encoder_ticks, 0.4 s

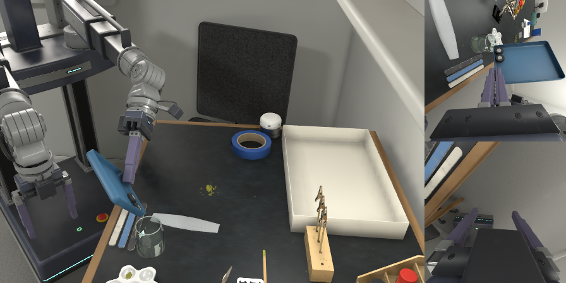R joints 5 103 135 0 -90 -5, 687 -223 789, 0 0 -100, 0 -100 0, 80. L joints -10 87 113 40 -51 -146, 770 -73 886, 54 -60 -59, 35 -48 80, 2. Torso joints 539. Camera 1373 -351 1410, -64 53 -56, 64 77 0
2102,103,135,2048,1024,1993,80,1938,87,113,2503,1471,382,2,539

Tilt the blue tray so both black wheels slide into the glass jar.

2102,103,135,2048,1024,1993,80,1935,93,119,2609,1470,462,0,539
